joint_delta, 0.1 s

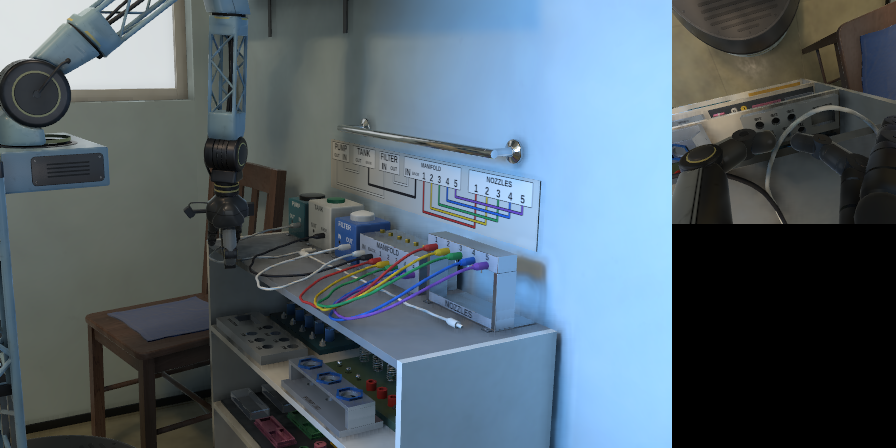R joints 5 46 4 136 135 6 151, 491 23 -5, 4 12 -99, 32 94 12, 17, tips 0 -22 158, 30 124 158, 0 18 160, -30 125 157. Torso joints 537. Camera -270 -1702 491, 52 83 -21, 85 -53 0

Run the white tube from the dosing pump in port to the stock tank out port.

R500500500500500500500492t500503500i500501499m500495500r500500500
